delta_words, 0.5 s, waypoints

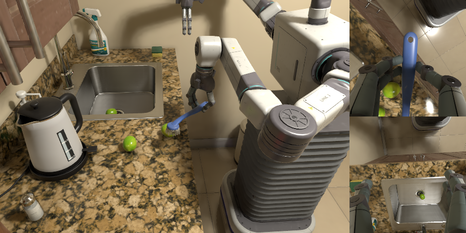R 52 368 1194, 0 100 0, 6 0 -100, 126, tips 0 -75 146, 12 74 147, -12 74 147. L 97 544 784, -4 100 3, 79 5 -61, 19, tips 0 20 145, 12 -15 146, -12 -16 146. Camera 628, 0 60 80, 100 -1 0

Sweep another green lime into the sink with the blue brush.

R right 0 tipaway 0 L right 1 down 18 away 1 tipnear 1 tipleft 1 close 15t500477490i500518492m500517493
